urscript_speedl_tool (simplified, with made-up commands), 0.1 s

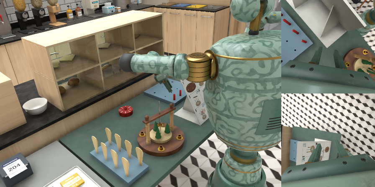R 627 506 1429, 0 92 40, 91 17 -37, 46. L 125 671 1276, 46 89 -5, -10 -1 -100, 38. Base. Camera 853, -3 48 88, 100 7 0

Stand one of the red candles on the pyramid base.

right: speedl(in_tool([0.000, 0.000, 0.000, 0.00, 0.00, 0.00]), a=5)
right: rq_move(149)
left: speedl(in_tool([-0.018, -0.210, 0.113, 0.33, 0.06, -0.58]), a=5)
left: rq_move(166)
set_base([0.000, 0.000, 0.00])
